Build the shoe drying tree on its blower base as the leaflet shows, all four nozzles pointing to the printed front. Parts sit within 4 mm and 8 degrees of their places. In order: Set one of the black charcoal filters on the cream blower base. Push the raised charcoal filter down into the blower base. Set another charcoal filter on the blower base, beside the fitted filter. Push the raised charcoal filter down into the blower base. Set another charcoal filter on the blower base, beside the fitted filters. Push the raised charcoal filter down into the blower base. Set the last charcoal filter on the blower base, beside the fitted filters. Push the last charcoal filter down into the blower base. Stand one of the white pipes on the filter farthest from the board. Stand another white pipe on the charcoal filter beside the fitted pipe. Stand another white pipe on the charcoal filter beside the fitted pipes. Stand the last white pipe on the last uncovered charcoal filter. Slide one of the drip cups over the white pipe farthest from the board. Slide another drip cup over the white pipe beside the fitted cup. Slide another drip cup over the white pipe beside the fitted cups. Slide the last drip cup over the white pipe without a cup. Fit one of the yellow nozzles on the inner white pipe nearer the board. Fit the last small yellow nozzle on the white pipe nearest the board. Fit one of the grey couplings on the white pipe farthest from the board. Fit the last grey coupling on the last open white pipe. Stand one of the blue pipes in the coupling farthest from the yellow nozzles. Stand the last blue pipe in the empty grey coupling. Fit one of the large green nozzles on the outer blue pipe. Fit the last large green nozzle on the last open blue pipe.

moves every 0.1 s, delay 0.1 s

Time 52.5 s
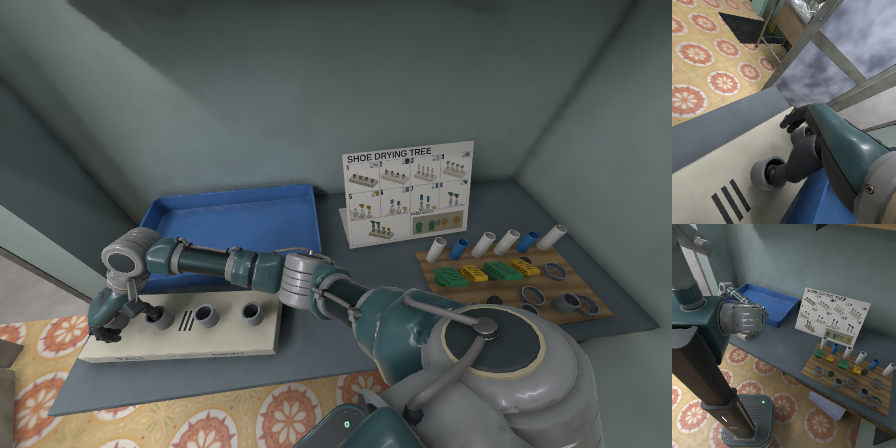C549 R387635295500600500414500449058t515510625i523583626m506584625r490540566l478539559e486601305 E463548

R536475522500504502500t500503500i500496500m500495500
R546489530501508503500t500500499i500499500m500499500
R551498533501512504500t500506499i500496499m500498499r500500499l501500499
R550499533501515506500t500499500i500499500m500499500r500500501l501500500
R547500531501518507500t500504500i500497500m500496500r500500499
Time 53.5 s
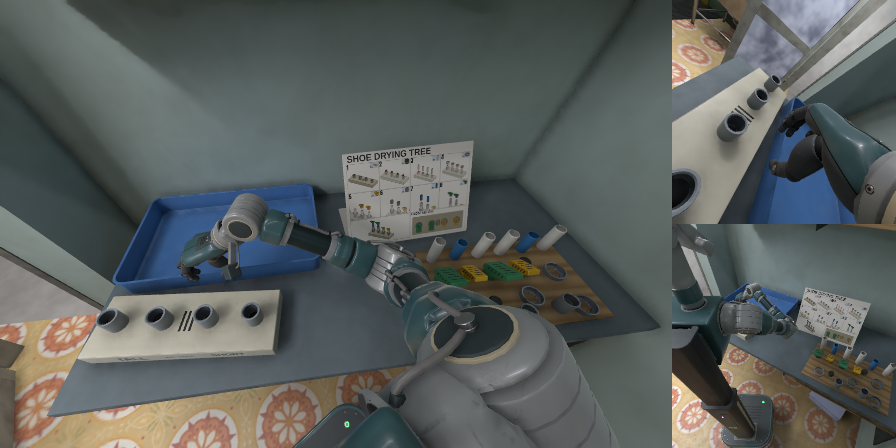C549 R428626324482598508402483492047t515516624i523577625m506578625r490540566l479539559e537612311 E463548

R544499525500519508500
R545500524499519508500
R547500523499519507500
R549500522498519506500e548498476
R551499522497520506500
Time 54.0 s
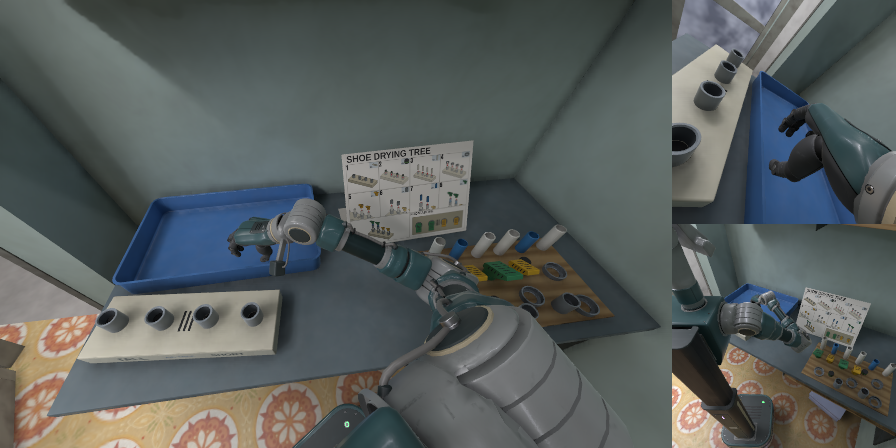C549 R450626337473595514408470524047t515516624i523578625m506578625r490540566l479539559e562612302 E463548

R553499521497520505500
R555499521496520503500
R556499520496519502500
R557499520495519500500
R557499519495518498500e528487477
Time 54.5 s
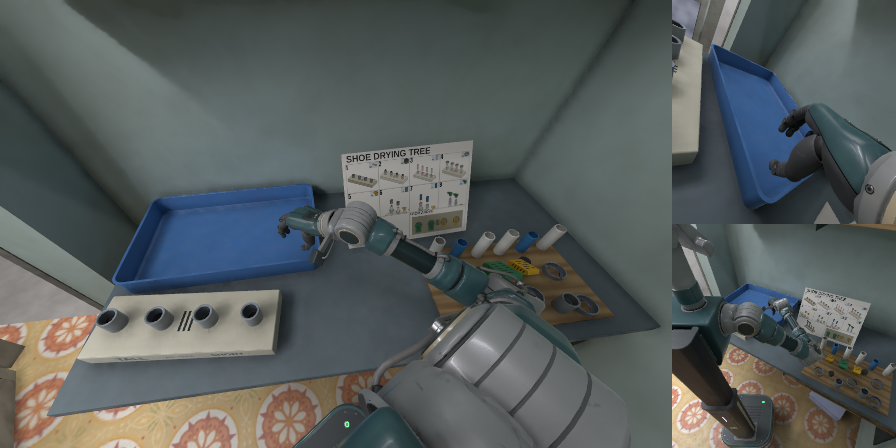C549 R477625348471594518424466555047t515516624i523578625m506578625r490540566l479539559e583606289 E463548

R557498518494518496500
R557498517494517494500
R557498516494516493500
R557499515494516492500
R557499514495516490500
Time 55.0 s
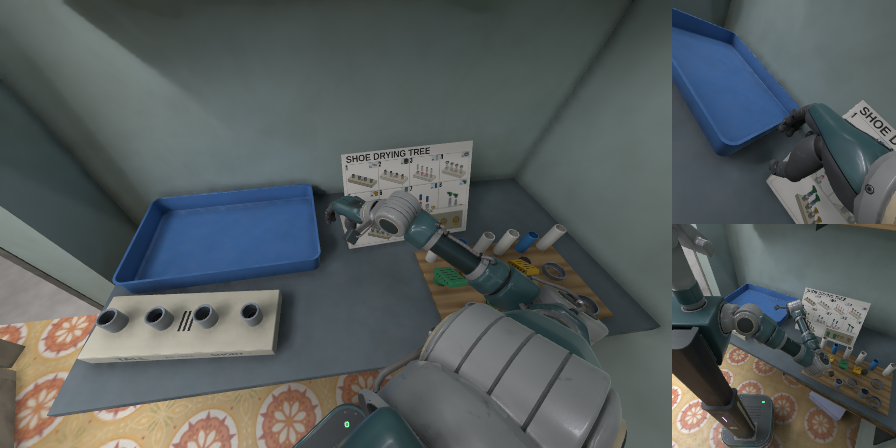C549 R503624356481597516439476576047t515516624i523578625m506578625r490540566l479539559e591601282 E463548

R557498513495516489500
R557498513495516489500
R558499513495516489500
R558499512496516489500
R558498511497515489500
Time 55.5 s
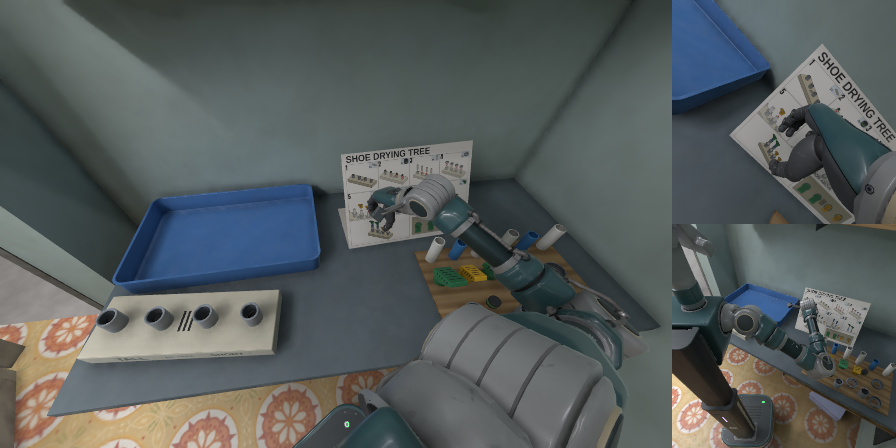C549 R532623364501599511460491591047t515516624i523578625m506578625r490540566l479539559e597596278 E463548

R558498510497514490500
R558499509498512492500
R559499508499509493500
R560498507499507495500
R560497505
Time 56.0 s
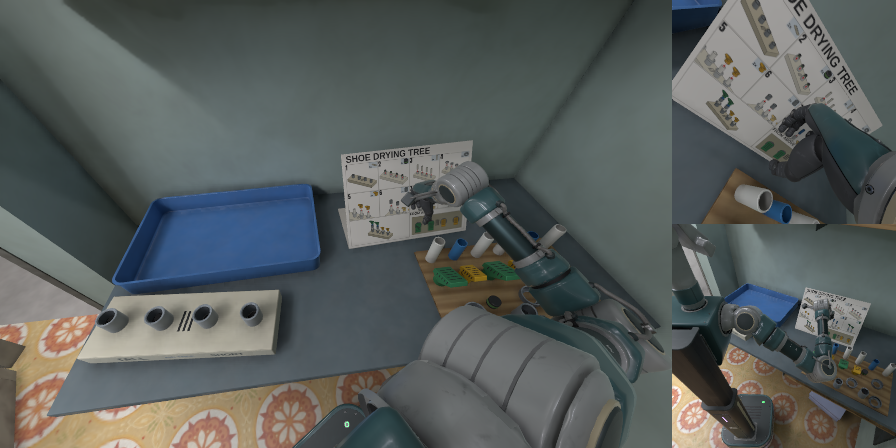C549 R565622370519598504481499598047t515516624i523578625m506578625r490540566l479539559e600594272 E463548

R559497504500502498500
R560497502e505496488
R560497501e505494491
R560497498e505495492
R559497494
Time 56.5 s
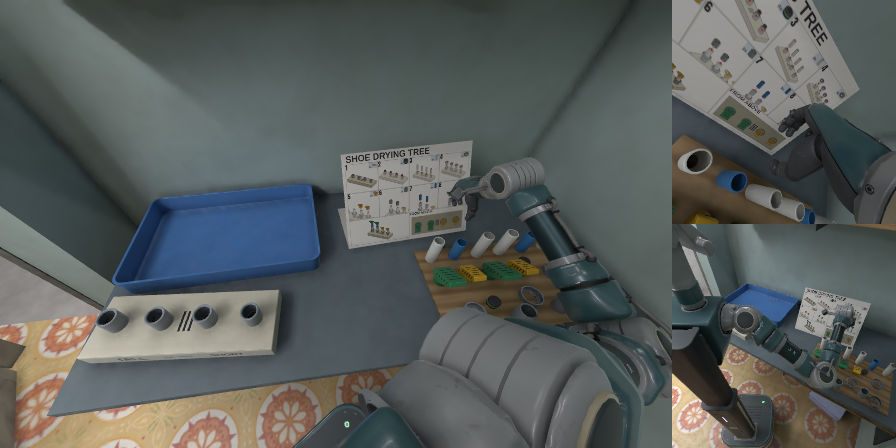C549 R592620372520598503484500599047t515516624i523578625m506578625r490540566l479539559e601593267 E463548

R558496489
R557496483
R553497474
R548500466
R543508462
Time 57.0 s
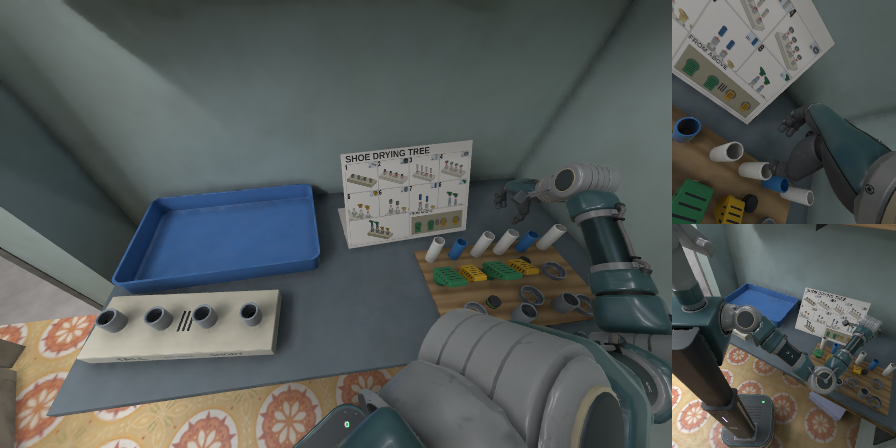C549 R624618364520598503484500599047t515516624i523578625m506578625r490540566l479539559e603592259 E463548

R539518462
R530531470
R520541479
R509543489
R503539495
